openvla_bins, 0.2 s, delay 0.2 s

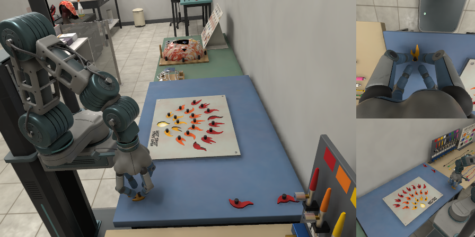R -118 207 818, 9 84 53, 70 -43 57, 26, tips 0 -22 157, 22 0 157, 0 22 158, -22 0 158. Base. Camera 642, -9 -84 -53

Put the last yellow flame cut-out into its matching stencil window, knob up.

128 130 129 128 128 128 14 128 131 128 126 128 128 128 125 127 131 128 127 128 128 128
